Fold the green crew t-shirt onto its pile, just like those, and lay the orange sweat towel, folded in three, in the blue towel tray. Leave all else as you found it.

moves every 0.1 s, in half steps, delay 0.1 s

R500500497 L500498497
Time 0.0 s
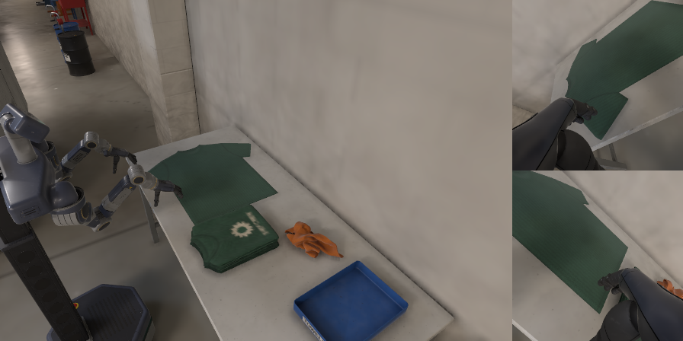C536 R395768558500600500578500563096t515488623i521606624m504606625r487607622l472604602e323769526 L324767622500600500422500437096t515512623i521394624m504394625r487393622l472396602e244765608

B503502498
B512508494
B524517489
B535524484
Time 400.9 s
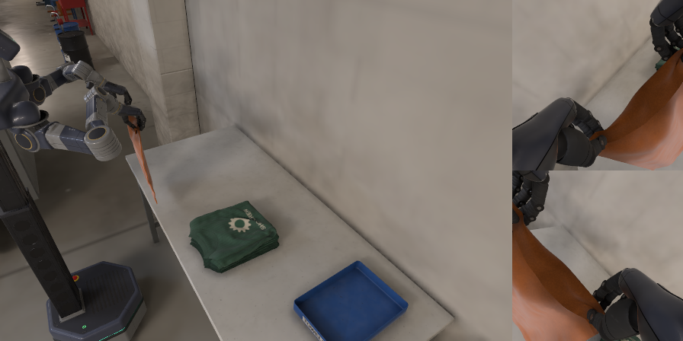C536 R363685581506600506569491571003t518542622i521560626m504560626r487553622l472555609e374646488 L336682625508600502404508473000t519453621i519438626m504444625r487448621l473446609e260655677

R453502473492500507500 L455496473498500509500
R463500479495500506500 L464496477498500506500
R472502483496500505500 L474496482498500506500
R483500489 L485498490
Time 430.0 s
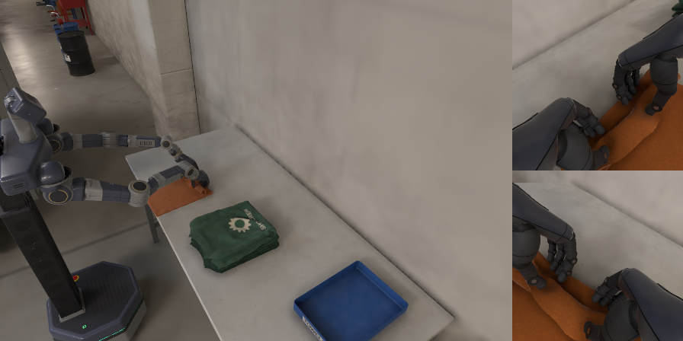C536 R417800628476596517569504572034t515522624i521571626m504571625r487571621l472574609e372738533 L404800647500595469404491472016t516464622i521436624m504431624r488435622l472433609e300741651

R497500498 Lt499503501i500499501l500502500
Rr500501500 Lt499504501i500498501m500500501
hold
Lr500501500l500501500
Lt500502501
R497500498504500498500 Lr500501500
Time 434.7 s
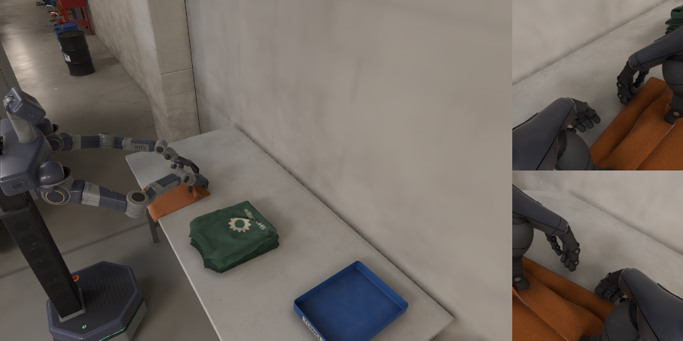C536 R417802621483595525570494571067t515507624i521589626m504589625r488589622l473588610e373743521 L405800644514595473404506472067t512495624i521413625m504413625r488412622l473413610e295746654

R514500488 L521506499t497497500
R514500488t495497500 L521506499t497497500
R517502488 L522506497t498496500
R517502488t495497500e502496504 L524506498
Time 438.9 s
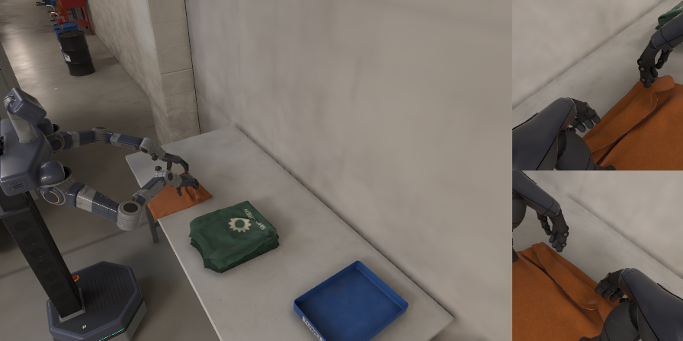C536 R405789601499598520569486571068t515505624i521588626m504589625r488589622l474587610e373736494 L388789636518598489405514472066t515494624i521413625m504413625r488412622l473413610e280743665

R454494459496502492500t500501500m500499500r500499500 L440496473510500500500
R452496460495500491500e484506465 L440496473511498499500e471510508
R451496462496500489500e485506468 L440498473511498499500
R453498463496502489500e482512468 L443496473511500499500
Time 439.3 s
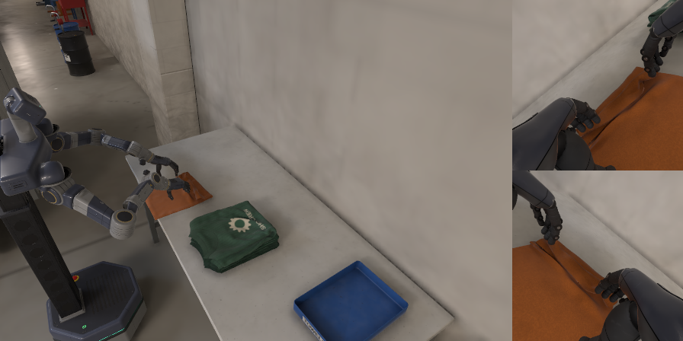C536 R396788592507598518569483571067t515506624i521588626m504588625r488588622l474587610e369739485 L375788631519598498406518472066t515494624i521413625m504413625r488412622l473413610e273746667

R454498464496502489500l499503499e481514470 L444498474510500500500
R456500465497500490500 L447500474510498500500
R456502465496500492500 L450502476510498497500
R456508465499502494500 L449508475505500497500
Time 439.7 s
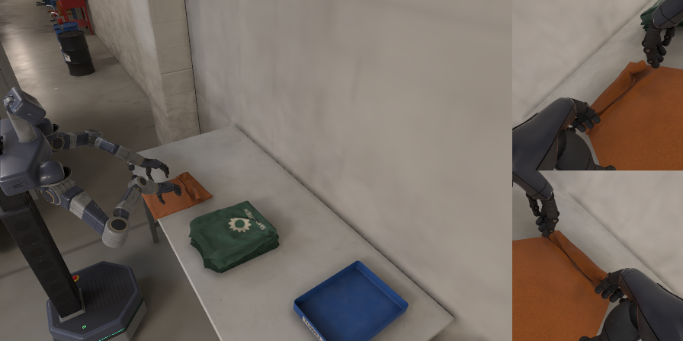C536 R385788583515598516568478570067t515506624i521588626m504588625r488588622l473587610e364743478 L362788625521598506406522472066t515494624i521413625m504413625r488412622l473413610e267749667

R456514465502502494500 L447516477502500497500
R456524465504500495500e460528464 L449524475504498495500e467526494
R456532465502500497500e454528464 L451532475502498494500e466526491
R462538470502502497500e451534469 L459538478501500496500
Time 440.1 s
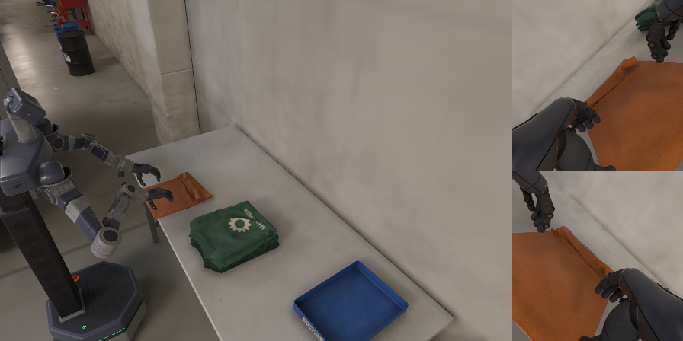C536 R377793576518597518568475569067t515506624i521588626m504588625r488588622l473587610e354750469 L353793620525597508408526472066t515494624i521413625m504413625r488412622l473413610e259755665

R469540478505502497500m500501500r500501500l499504499e450532473 L467542484501500496500t500501500i500499500m500499500r500499500l499497499
R478542486508500493500 L477542490502498491500
R487540490509500492500t500499500i500501500 L487538495504498488500i500499500m500498500r500498500l499496499
R495534493509500492500 L491534498504500488500r500499500
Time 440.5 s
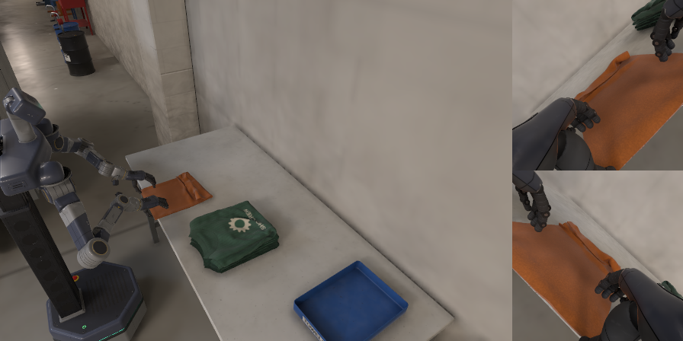C536 R373802573523595523567468567068t515506624i521588626m504588625r488589622l472590609e342757464 L348802618531595510410532472067t515495624i521412625m504412625r488411622l473412609e251761661

R497526498506500492500 L494528498503500490500
R496516499504500495500 L497516498
L497504500501500498500
hold
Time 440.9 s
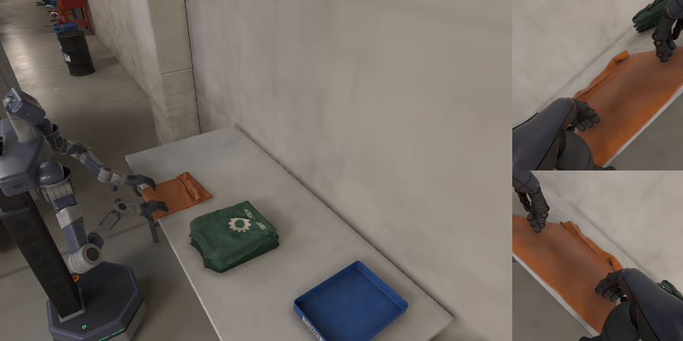C536 R372806573526593526566463566069t515505624i521589626m504589625r488589622l472591609e336761463 L347806618535593511411537472068t515495624i521412625m504411625r488411622l472409609e248763660

hold
R502500501504500495500t500502500i500498500m500498500r500498500l500498500 L498502499502500494500m500501500l500501500
R503502502510500490500t500507500r500495500l500495500 L498504499503500487500t500497500i500503500m500504500r500503500l500503501
R502502501513500487500t500504500i500498500m500497500r500497500l500497500e458520495 L496502499503500487500t501494500m500501500
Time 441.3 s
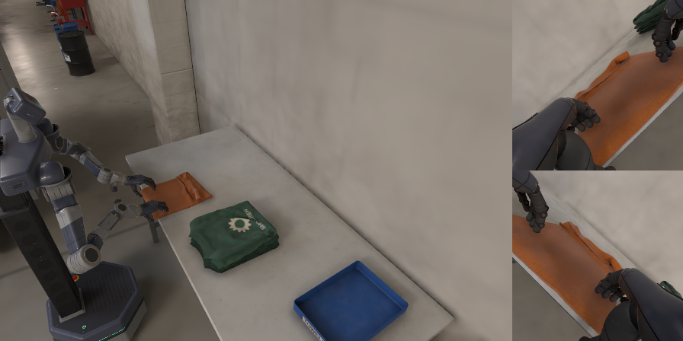C536 R373806573531590531564457564063t515509624i521587626m504587625r488586622l473587609e332763463 L348806618541590512414543473065t515493624i521413625m504413625r488412622l472411609e246764659

R499502502511500489500t500506500i500496500m500495500r500495500l500495500 L496500499503500490500t500496500i500504500m500503500l500504500
R499502502510500490500i500496500m500495500r500496500e471512498 L500500500505500491500t500494500i500503500r500504500l500504500
R502500501509500492500t500505500i500496500m500495500r500495500l500495500 L502502501503500490500t501486499i500508500m500505500r500507500l500506500
R502500501507500495500i500496500m500495500r500496500e494504501 L500500500503500490500t500496500i500505500m500505500r500505500
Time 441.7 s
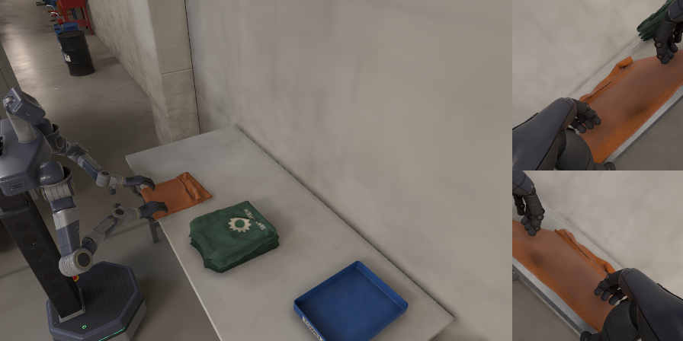C536 R374806574536586536561448561055t515513624i521583626m504582625r488582622l473582609e325766462 L348806618547587514417549474054t515486624i521418625m504415625r488417622l472416609e244766657

R502498504501500498500t500504500i500495500m500495500r500495500l500496500e514496501 L498498499503500492500t500497500i500505500m500505500r500505500l500504500
R500494503493500505500t500504500i500495500m500495500r500496500e543482503 L500494500499500502500t499503500i500504500m500505500r500505500l500504500
R502490501487500513500i500495500m500495500r500495500l500494500 L499490502496500515500i500505500m500505500r500505500l500504500
R500488500482500516500t500504500i500495500m500495500r500495500 L500488500493500522500i500505500m500505500r500505500l500504500
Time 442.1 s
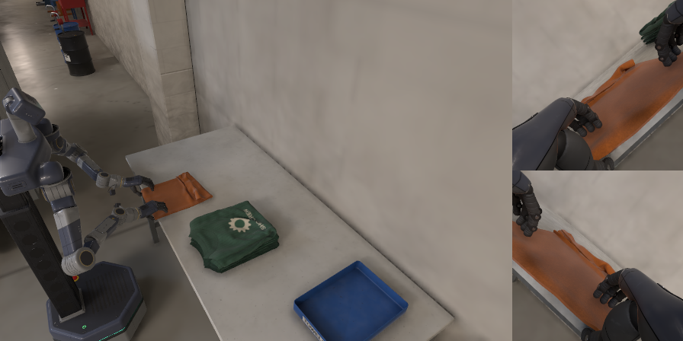C536 R374805574531590532563455563044t515517624i521577626m504575625r488575622l472576609e334762463 L348805618543589514415545473046t515485624i521425625m504423625r488424622l472422609e245765658

R500488500481500518500t500498500i500495500m500495500r500495500l500495500 L498488499492500524500i500505500m500505500r500505500l500504500
R498490499485500516500i500494500m500495500r500495500l500496500 L497490498493500522500i500505500m500505500r500505500l500504500
R494490498489500511500i500494500m500495500r500495500l500495500 L495490496496502518500i500505500m500505500r500505500l500504500
R492492497493500505500i500494500m500495500r500495500l500496500 L494494498498502509500i500505500m500505500r500505500l500504500
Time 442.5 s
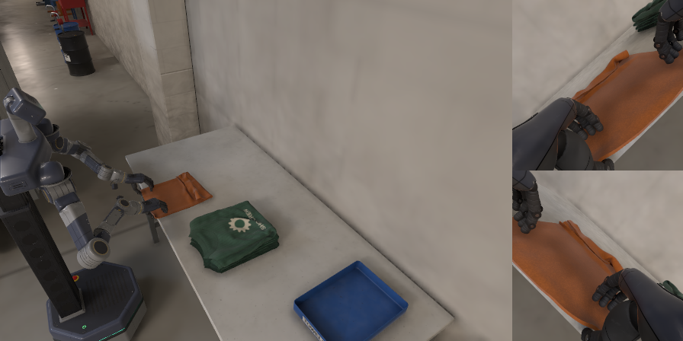C536 R374804574522595522567469567040t515515624i521570626m504569625r488570622l472571609e347754466 L347804618530595509409531472041t515485624i521430625m504428625r488429622l472426609e250762660

R494496495t500509499i500496499m500498499r500495500l500495500 L493496499i500505500m500505500r500506500l500505500
R494500495501500498500t501524495i500490497m500495498r500496500l500496500 L490500497500498497500i500505500m500505500r500505500l501505500
R493502492504500495500t503536490i500484495m500492497r500496500l500496500 L490500497502498494500i500505500m500505500r500506500l501506500
R492502494508500493500t503531489i500484495m500491497r500496500l500496500 L491500498503500490500i500505500m500505500r500505500l500506500
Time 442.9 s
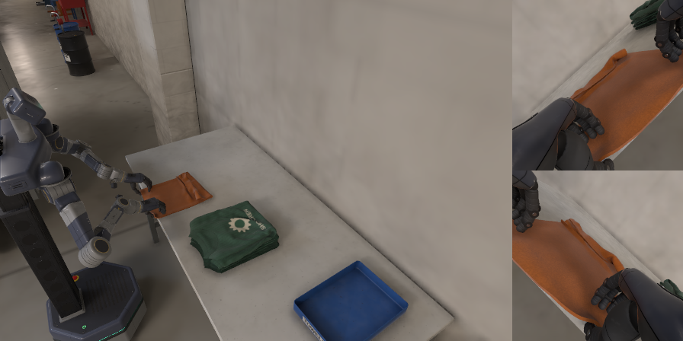C536 R373804573523595522567468567012t516534621i521559623m504563623r488564622l472566609e345755465 L346803617531595510410532472035t515485624i521437625m504435625r488436622l473432610e249763660

R492500494509500492500i500488496m500492498r500495500l500495500 L490502497504500488500i500505500m500505500r500506500l500505500
R495498493513500487500t502520492i499492498m500493499r500495500l500495500 L490502497504500485500i500505500m500505500l500506500
R494502495514500485500t501514495m500496500r500495500l500495500 L491502498505500484500m500505500
Rt501506499i499493499m500498501r500495500l500495500 L492502497504500488500t501487499i500505498m500502499r500504500l500505500
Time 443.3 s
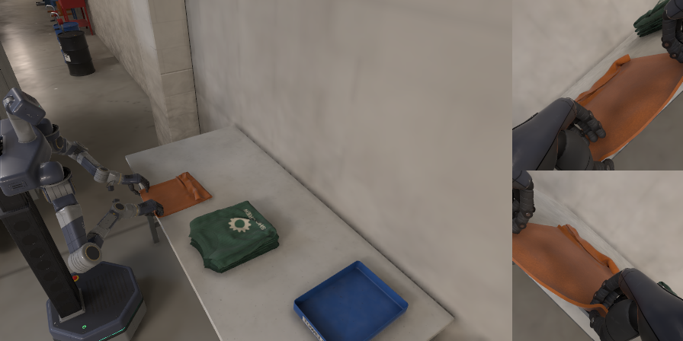C536 R372804572531590531564457564000t516542620i520556623m504555622r488558622l472560609e334759461 L344804617541590513414543473029t515485624i521442626m504441625r488442622l472440610e243764658

Rt501502500i500495499m500499501r500495500l501495500 L497500498t502472495i499511496m500505498r500504500l500504500
R498500499t501503500i500494499m500498501r500496500l501496500 Lt503462489i499517493m500508496r500504500l500504500
Rt501505499i500493498m500497500r500496500l500497500 Lt503470489i499516494m501509497r500504500l500504500
Rt501507498i500492498l500498500 L497500500t502478491i499515494m501508498r500505500l500505500
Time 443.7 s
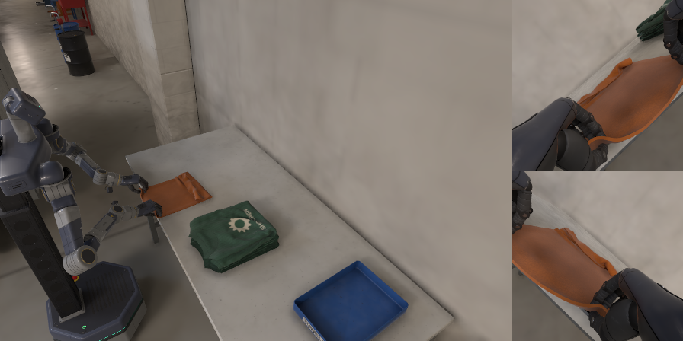C536 R371803572532590531563456563000t515541621i520556624m504554624r488553622l473555609e333760460 L344804617543589513415545473000t516463621i520448624m504447622r488447622l472445610e243765658

Rt502511496i500489497m501495499r500498500l500498500 Lt503479491i499517493m500507498r500505500l500505500
Rt502515494i499487495m501494498r500498500l500498500 Lt503478491i498518493m500508498r500505499l500505500
Rt502519492i499485494m500493497l500498500 Lt502477490i495518493m500509497
Rt502519492m500494497r500498500l500498500 Lt503476489i495519492m501510497
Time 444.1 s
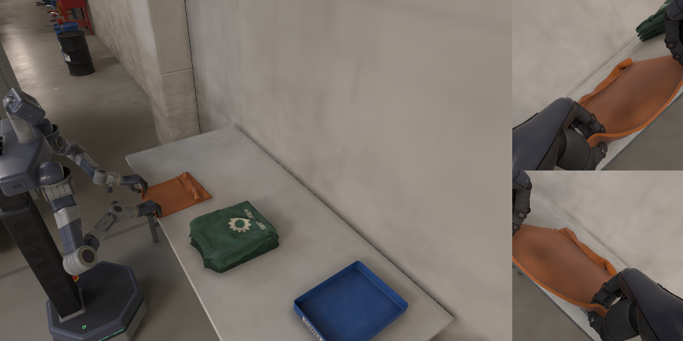C536 R371803572532590531563456563000t516541622i520554625m504553624r488550622l472552609e333760460 L344803617543589513415545474000t515462621i522450625m504450624r487452621l472451610e242764658

Rt502513495i500489496m500495498 Lt504474488i497521490m501510496
Rt501508497i499491497m501496499r500498500 Lt504473488m501510496
Rt500503500i499494499m500497500l500499500 Li497521490m501510496
Rt500505499i499493498 Lt504472487m501511495
Rt500507498i500492497m500497499l500498500 Lm502511495
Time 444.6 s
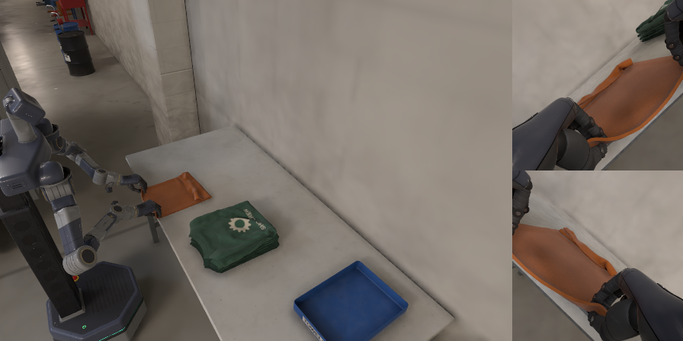C536 R371803572532590531563455563000t516539623i521554626m504552625r488548622l472550609e333760460 L344803617543589514415545474000t515463622i522451625m505451625r488453621l472451610e242764658

R500502500500500500500t501509497i500490497m500496499r500498499 Lt504470486m500512495
Rt501510496
Rt501512496i499490496m501495498
Rt501514495i498489496
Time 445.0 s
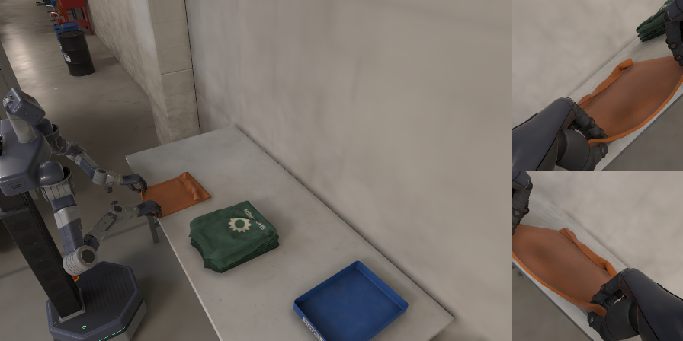C536 R371803572532589532563455563000t516539623i522553626m504551625r487547621l472549609e333760460 L344803617543589514415545474000t515463623i522451625m505451626r488453621l472451610e242764658

Rt501515495m501495498
Rt501515494i498488495
Rt501517493i499487494m500494497
R498502499t502518493i499486495m500493497 L498504499
R500492500t502519492i499485494 L500494500
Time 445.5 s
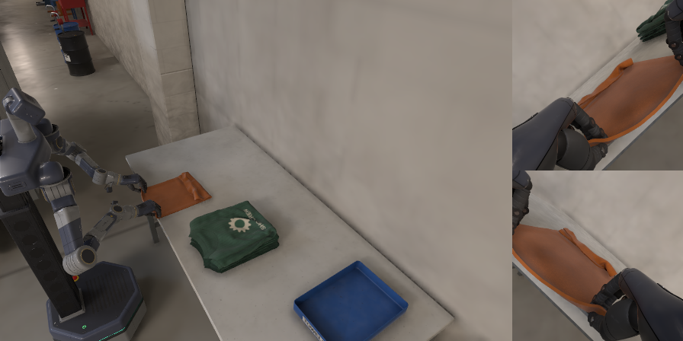C536 R371803572532589532563455563000t516540623i521554626m504551625r488547621l472549609e333760460 L344803617543589514415545474000t515463623i522451625m505451626r488453621l472451610e243764658

R503478500 L502480501
R505462504t502521491i498485493m501493496 L504464501
R506450505t502518493i498486495m501494497 L506450502
R508444506t501513495i500489496m500495498 L509444505e519484515
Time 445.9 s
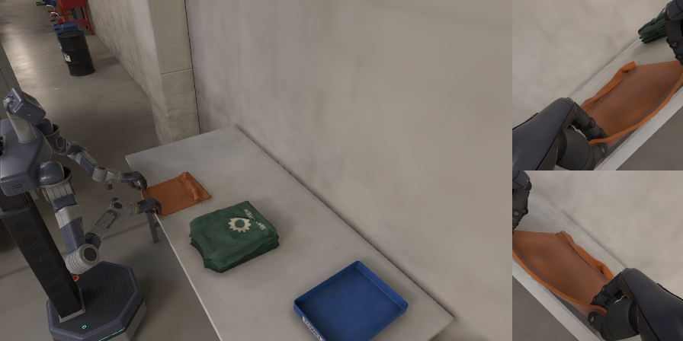C536 R373796572531590531563456563000t515540623i519553626m504550625r488547621l472549609e338757460 L345796617543589513415545473000t515463623i522451625m506451626r488453621l472451610e244763659

R509440507 L512442507
R514440511499500502500t501514495i500488496e551464512 L515440510499500502500
R519442512e556458516 L517440511
R520442513499500502500 L519440512500500503500
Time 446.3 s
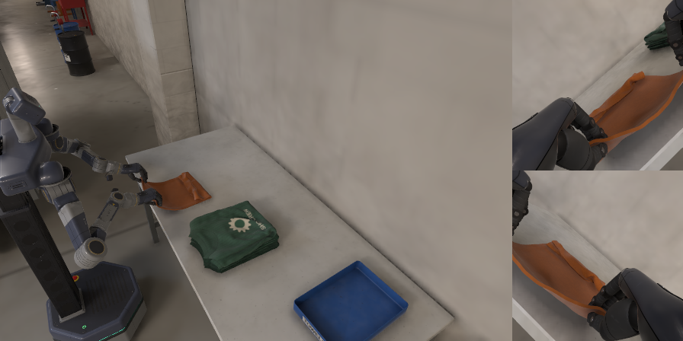C536 R376783574531590531564457564000t516539624i521552626m503549625r488547621l472549609e348749463 L349783620542590513414544473000t515462623i522451625m506451626r488453621l472451610e250760662

R520442513499500502500t501516495m501495498 L521442512500500503500
R520442513497500500500 L523442513499500502500e539472518
R522442514497500500500 L522444514499500502500
R522442514499500502500t501516494i499488495m501494497 L522444514500500503500
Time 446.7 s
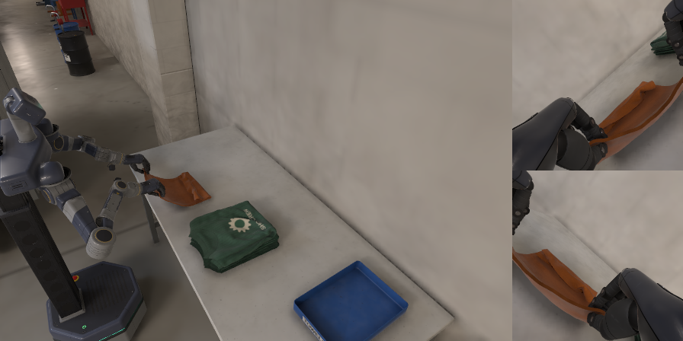C536 R381771578529591529564459565000t516539624i521552626m504549626r488547621l472549609e358739467 L354771622540591512413541473000t515462623i522451625m506451626r488453621l472451610e258754666

R523444513i499487495 L523444516
R525446514e529450518 L523446516e530464513
R523450516 L522450514e526464513
R513468510 L514468508
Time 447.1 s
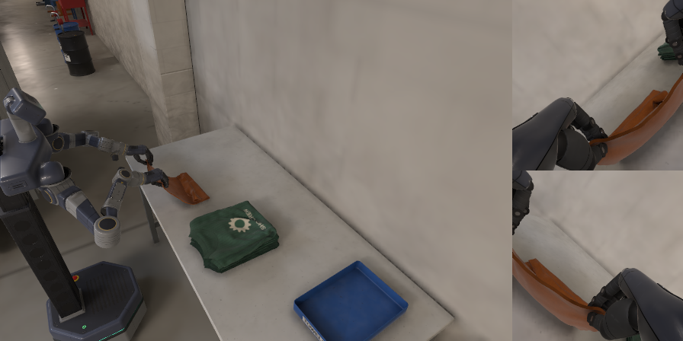C536 R386759581529591529564459565000t516539624i522553626m504549626r488547621l472549609e364728470 L359759626539591512413541473000t515462623i522451625m506451626r488453621l472451610e265746669

hold
R498498499
hold
hold
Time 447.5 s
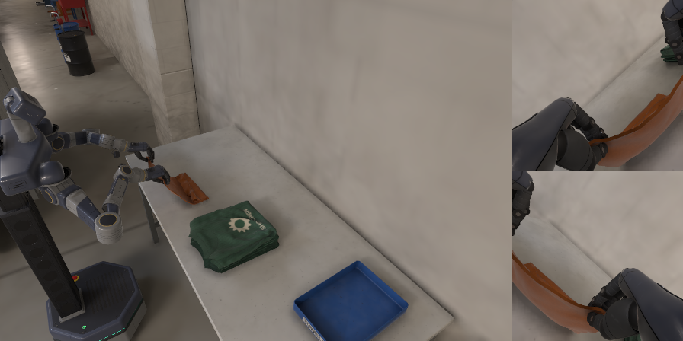C536 R387758581529591529564459565000t516539624i522553626m504549626r488547621l472549609e365727471 L360758626539591512413541473000t515462623i522451625m506451626r488453621l472451610e266746669

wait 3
L497498500
R500496500 L499498502
R503490502 L505490504
R511480506 L509478507
R517468511 L516468512
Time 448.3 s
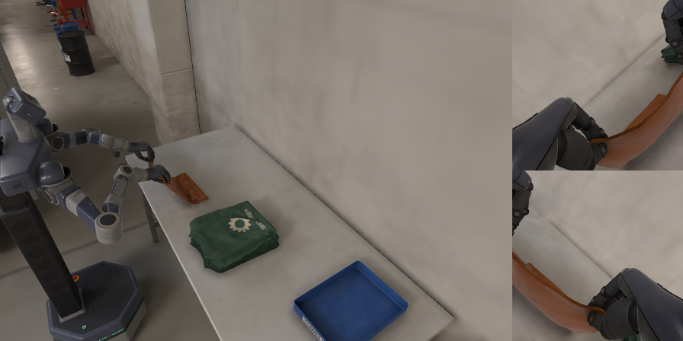C536 R388757582529591529564459565000t516539624i522553626m504549626r488547621l472549609e365726471 L361756627539591512413541473000t515462623i522451625m506451626r488453621l472451610e267744669

R520458513 L520460513
R525454514 L525454514
R528450517e515460517 L526450518500500497500e521466506
R529450518501500498500e514460518 L528450519e521460506
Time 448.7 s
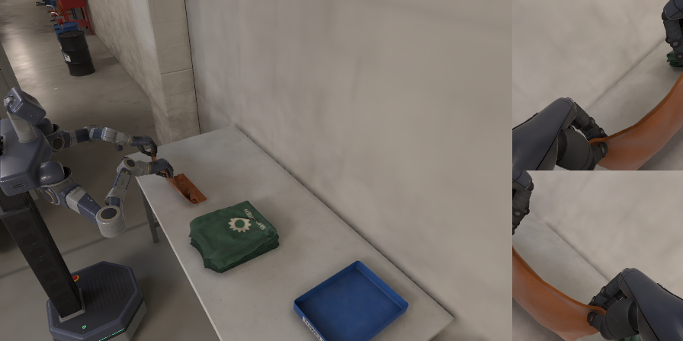C536 R394746585529591529564459565000t516539624i522553626m504549626r488547621l472549609e368718475 L367746631539591512413541473000t515462623i522451625m506451626r488453621l472451610e272738670

R529450518e514466518 L528450519
R529450518 L529450518
R529452518 L531452519
R531452519501500498500e510472520 L531454519501500498500
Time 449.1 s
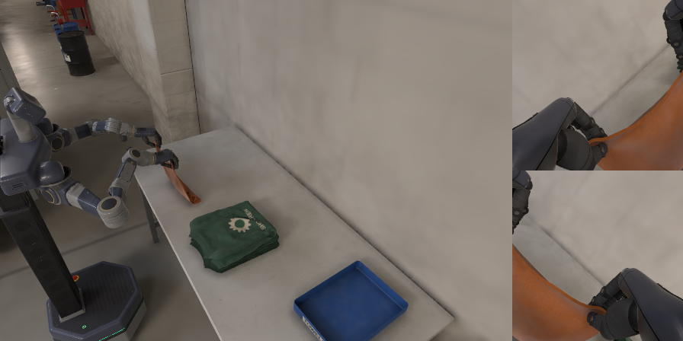C536 R401736590529591529564459565000t516539624i522553626m504549626r488547621l472549609e371711479 L374736635540591512413541473000t515462623i522451625m506451626r488453621l472451610e276730671

R531452519e508470522 L531452519
R531454519502500497500e507474523 L530452521501500496500
R531454519 L530454521
R532454520 L532454520
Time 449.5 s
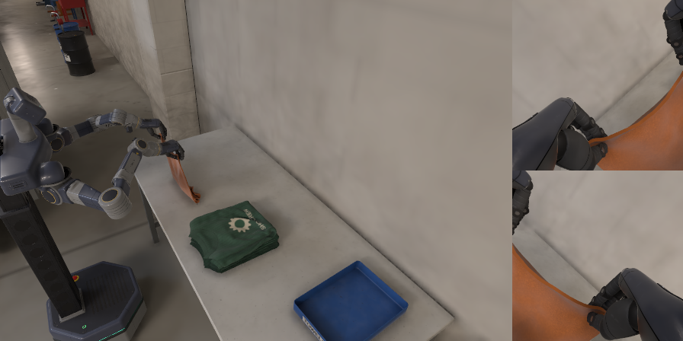C536 R409726594530590530564457564000t516539624i522553626m504549626r488547621l472549609e372705484 L381726640541590512414543473000t515462623i522451625m506451626r488453621l472451610e281724670

R535454520504500498500 L534454522501500496500
R535456520 L534456522
R532456520502500497500 L532456520502500497500e519472492
R532454520 L532456520502500497500e519466492
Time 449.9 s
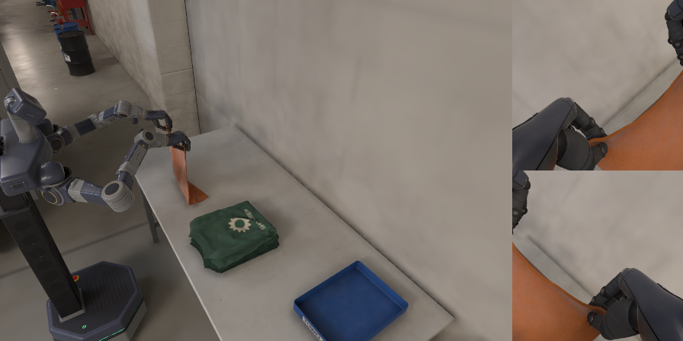C536 R416717598531590532563456564000t516539624i522553626m504549626r488547621l472549609e374701490 L389717644543590513414544474000t515462623i522451625m506451626r488453621l472451610e286718669

R534456522502502497500e505480532 L534456522501500496500
R534458522502502497500 L534458522501500496500
R534456522502500497500 L534456522
R534458522502500497500 L534458522501500496500
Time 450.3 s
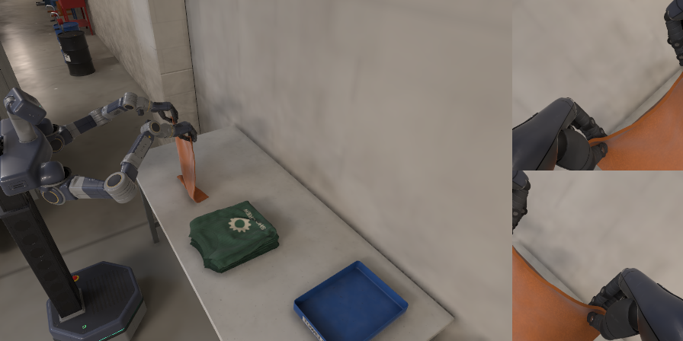C536 R424708603533589532563454563000t516539624i522553626m504549626r488547621l472549609e375697497 L397708649544589514415546474000t515462623i522451625m506451626r488453621l472451610e290712666

R536456523502500497500 L536456523
R537458521502500497500 L536458523501498496500
R535458520502500497500t501517494 L534458522
R534456522504500495500t501516494 L534458522501500496500
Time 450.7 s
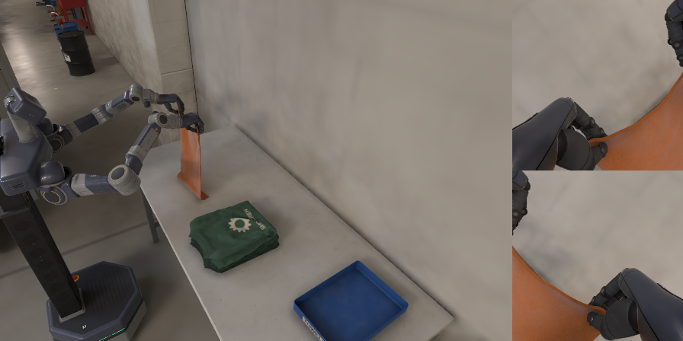C536 R434698609534588534562452562000t516539624i522553626m504550626r488547621l472549609e376695506 L406698655546587514417548474000t515462623i522451625m506451626r488453621l472451610e296707661

R534458522t501519492i498485494m501493496 L534458522502500494500
R534460522504500498500t502522490i497483493m501492496e496484550 L534458522
R534458522504500498500t502526488i497481492m501491495 L536458523502500497500
R534460519504502495500t503528486i498479491m500490495 L532462520501500496500
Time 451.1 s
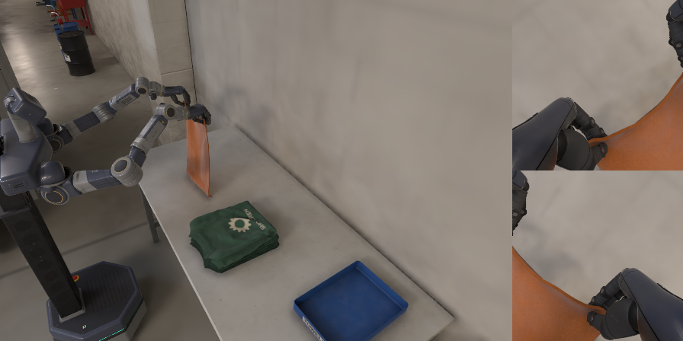C536 R442689614535586536561450561000t515540624i517553626m505549626r488547621l472549609e375692517 L415689660549586515418551475000t515462623i522451625m506451626r488453621l472451610e302700655

R529466518t505531484i501477490m500490494 L529468518501500496500
R522472514502500497500t504533483i499477489m501489494 L522472514
R514480511t503534482i497477489 L514478511
R506490505t502531485i497479490m502493496
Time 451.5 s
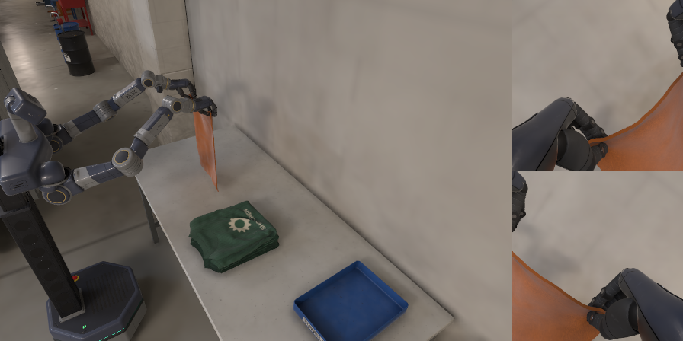C536 R448683618537585537560448560000t517541624i522553626m503546624r488547621l472549609e373690526 L421683663550585515418552475000t515462623i522451625m506451626r488453621l472451610e307695647

Rt501523490i498482492m502495497 L498496499
R497498498t500515495i498486495m502497499
L496498499501500498500
Rt501515494
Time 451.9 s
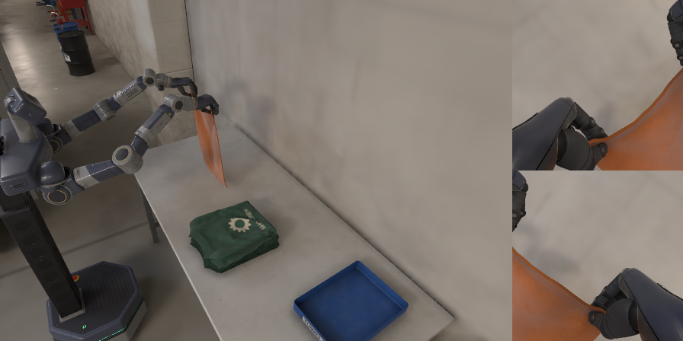C536 R449683618537585537560447560000t516540624i519554627m504546625r488547621l472549609e373690527 L421683663550585515419552475000t515462623i522451625m506451626r488453621l472451610e307694647

Rt500516494m501496498
L497500498
hold
R494498498
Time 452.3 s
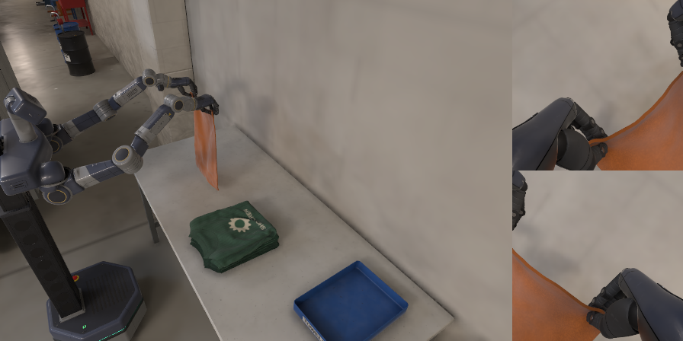C536 R449683618537585537560447560000t517540624i521553626m505547625r488547621l472549609e373690527 L421683664550585516419553475000t515462623i522451625m506451626r488453621l472451610e307695647

hold
hold
hold
hold
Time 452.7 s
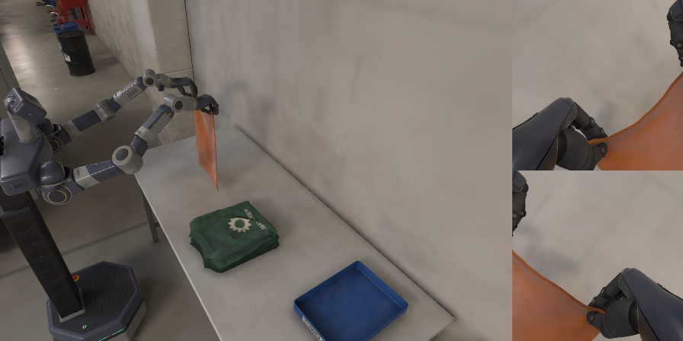C536 R448683618537585537560447560000t517540624i521553626m505547625r488547621l472549609e373690527 L421683663550585516419553475000t515462623i522451625m506451626r488453621l472451610e307695647

hold
hold
hold
hold
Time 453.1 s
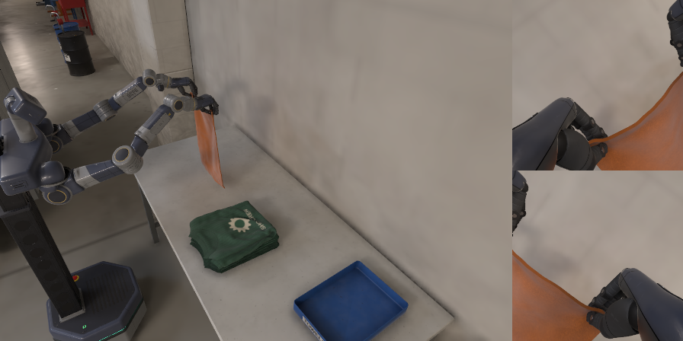C536 R448683618537585537560447560000t517540624i521553626m505547625r488547621l472549609e373690527 L421683664550585516419553475000t515462623i522451625m506451626r488453621l472451610e307695647

hold
hold
hold
hold
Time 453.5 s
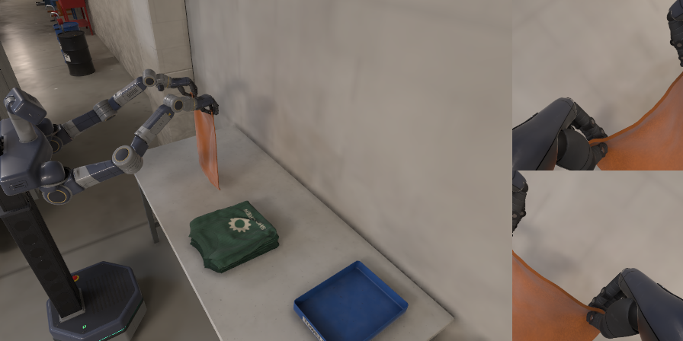C536 R448683618537585537560447560000t517540624i521553626m505547625r488547621l472549609e373690527 L421683664550585516419553475000t515462623i522451625m506451626r488453621l472451610e307695647

hold
hold
hold
hold
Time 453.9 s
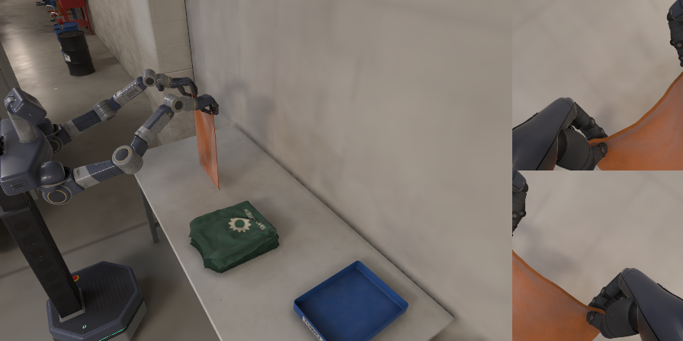C536 R448683618537585537560447560000t517540624i521553626m505547625r488547621l472549609e373690527 L421683664550585516419553475000t515462623i522451625m506451626r488453621l472451610e307695647

hold
hold
hold
hold
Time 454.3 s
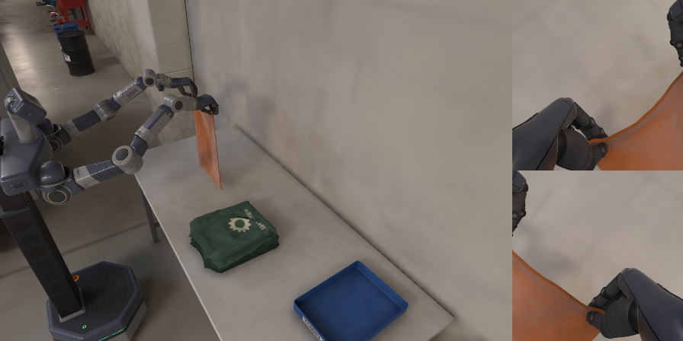C536 R448683618537585537560447560000t517540624i521553626m505547625r488547621l472549609e373690527 L421683664550585516419553475000t515462623i522451625m506451626r488453621l472451610e307695647

hold
hold
hold
hold
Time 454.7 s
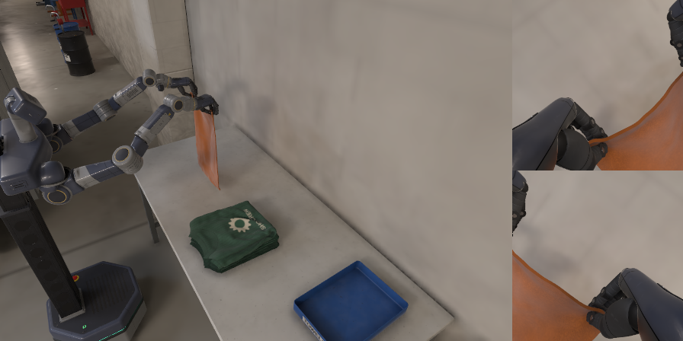C536 R448683618537585537560447560000t517540624i521553626m505547625r488547621l472549609e373690527 L421683663550585516419553475000t515462623i522451625m506451626r488453621l472451610e307695647

hold
hold
hold
hold
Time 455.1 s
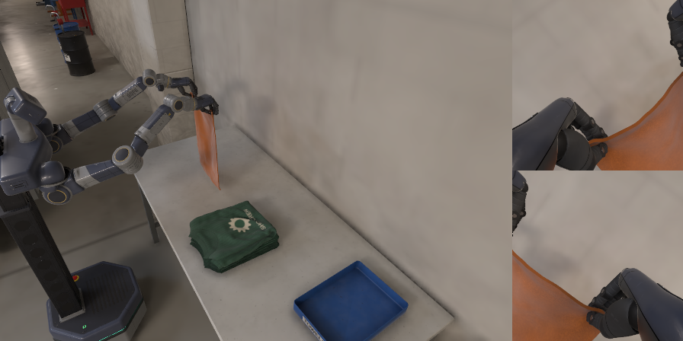C536 R448683618537585537560447560000t517540624i521553626m505547625r488547621l472549609e373690527 L421683664550585516419553475000t515462623i522451625m506451626r488453621l472451610e307695647

hold
hold
hold
hold
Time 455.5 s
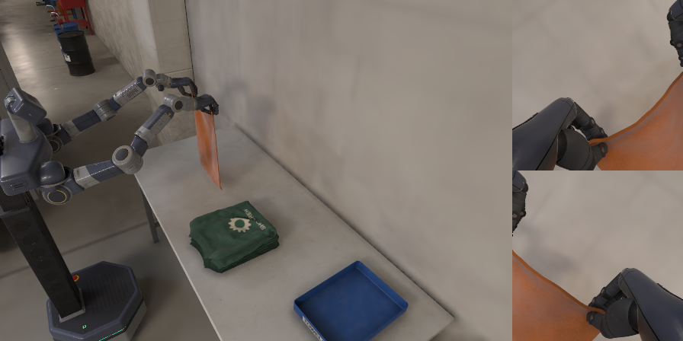C536 R448683618537585537560447560000t517540624i521553626m505547625r488547621l472549609e373690527 L421683664550585516419553475000t515462623i522451625m506451626r488453621l472451610e307695647

hold
hold
hold
hold
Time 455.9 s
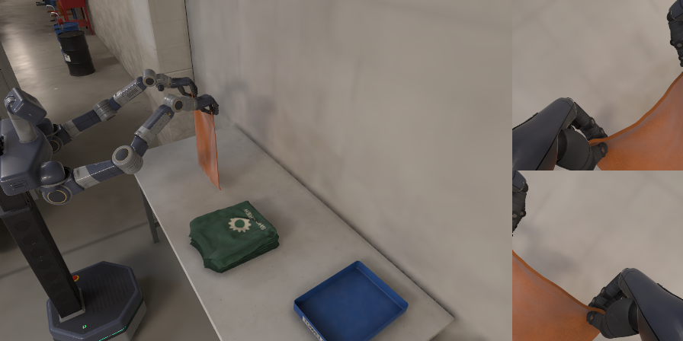C536 R448683618537585537560447560000t517540624i521553626m505547625r488547621l472549609e373690527 L421683664550585516419553475000t515462623i522451625m506451626r488453621l472451610e307695647

hold
R491506495 L491508495
R486516492499500502500 L486518492499500502500
R480526490 L479526488498500503500
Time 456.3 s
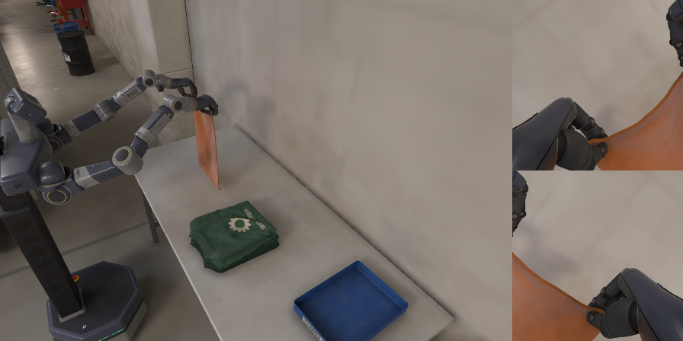C536 R447684617537585537560448560000t517540624i521553626m505547625r488547621l472549609e374691524 L420685663550585515419552475000t515462623i522451625m506451626r488453621l472451610e306697649

R475532486496500502500 L474532485499500504500e481518528
R469532481495500503500 L468532483499500504500e479520530
R463528479t500520492i498484494m500495497 L465528480499500504500e483522525
R459524478498500503500t500518493 L460522476499500504500e479520524
